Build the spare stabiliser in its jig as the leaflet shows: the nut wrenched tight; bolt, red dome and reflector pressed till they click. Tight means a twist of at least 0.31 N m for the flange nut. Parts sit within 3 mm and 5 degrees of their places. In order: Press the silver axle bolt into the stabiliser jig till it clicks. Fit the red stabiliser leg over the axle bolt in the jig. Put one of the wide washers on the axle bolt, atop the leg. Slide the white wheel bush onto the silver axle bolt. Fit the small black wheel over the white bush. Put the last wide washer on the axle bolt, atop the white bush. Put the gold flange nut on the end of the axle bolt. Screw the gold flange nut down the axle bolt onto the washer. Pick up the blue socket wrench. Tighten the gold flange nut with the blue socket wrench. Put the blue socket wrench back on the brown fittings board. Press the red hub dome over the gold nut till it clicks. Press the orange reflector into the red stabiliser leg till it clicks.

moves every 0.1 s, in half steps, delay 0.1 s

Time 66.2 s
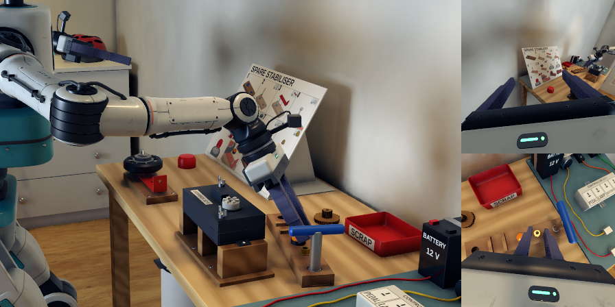C516 R536628540550586487476499403030e438563510 L418574744592517466470476408128e308598721

R506524498
R502514499
hold
hold
R502498499500500500470
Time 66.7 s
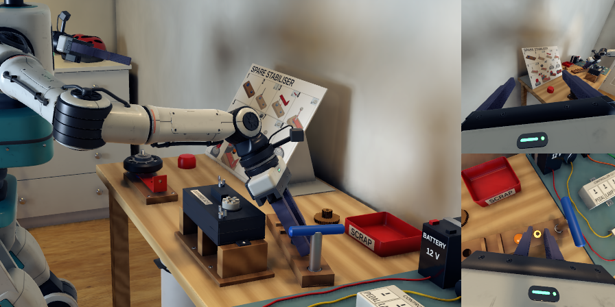C516 R537633540550586487476500403030e439564511 L418574744592517466470476408128e308598721

hold
R500500500
hold
hold
R500500500
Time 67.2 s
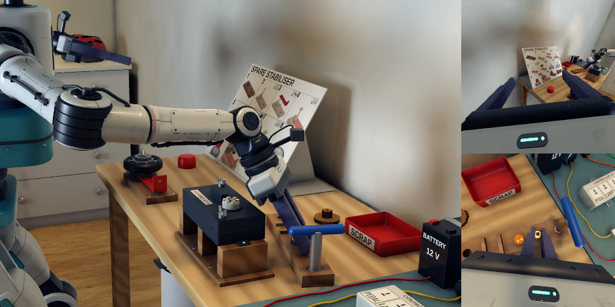C516 R537633539550586487476500403014e439564511 L418574744592517466470476408128e308598721

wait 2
R500482500
R499460503e498480494
R490444516503496501500
R479440532501490502500
R460448559500484500500
